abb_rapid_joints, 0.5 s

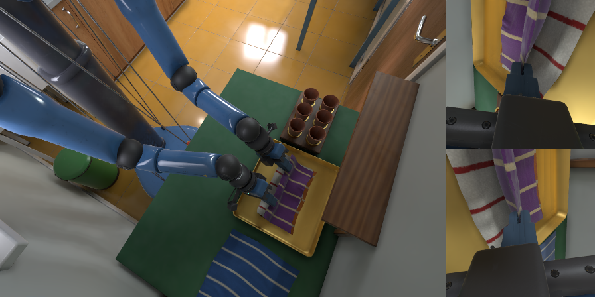R joints -19 22 77 -16 -55 -68, 702 -55 58, 72 0 -69, 69 1 72, 2. L joints -16 20 79 -15 -56 -70, 700 81 58, 72 0 -69, -69 0 -72, 2. Torso joints 641. Base. Camera 656 -197 796, -25 30 -92, 87 48 -8
T_ROB_R: MoveAbsJ [-19.1,21.8,77.0,-16.3,-55.4,-67.9], vmax, fine, tool0;
T_ROB_R: g_MoveTo 2.0;
T_ROB_L: MoveAbsJ [-16.5,20.2,79.3,-14.6,-55.5,-69.9], vmax, fine, tool0;
T_ROB_L: g_MoveTo 2.0;
Set_torso [641.1];
Set_base [0.0,0.0,0.0];

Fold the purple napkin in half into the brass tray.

T_ROB_R: MoveAbsJ [-19.5,19.2,80.5,-14.7,-59.9,-68.5], vmax, fine, tool0;
T_ROB_R: g_MoveTo 3.0;
T_ROB_L: MoveAbsJ [-16.9,17.9,82.6,-12.9,-60.2,-70.5], vmax, fine, tool0;
T_ROB_L: g_MoveTo 3.1;
Set_base [0.1,0.0,0.0];
